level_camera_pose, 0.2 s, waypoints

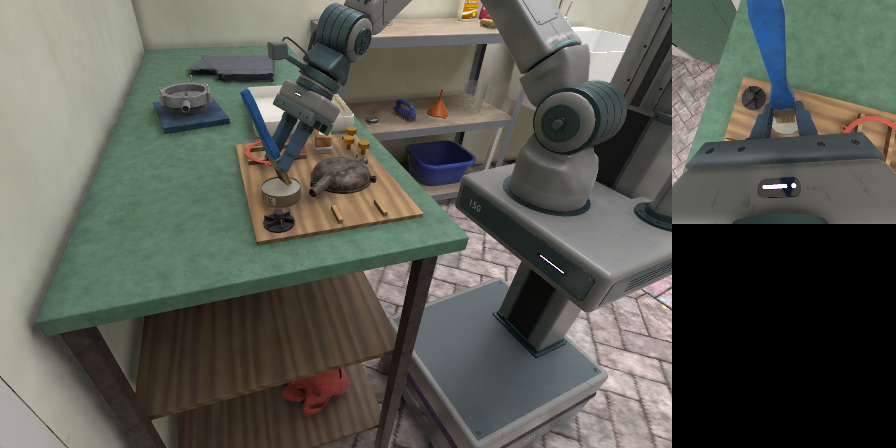R -89 288 563, -47 81 -35, -60 0 80, 32. Base. Camera 1195, 2 60 80, 100 -3 0
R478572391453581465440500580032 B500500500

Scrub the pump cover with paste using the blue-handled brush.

R478572391453581465440500580000
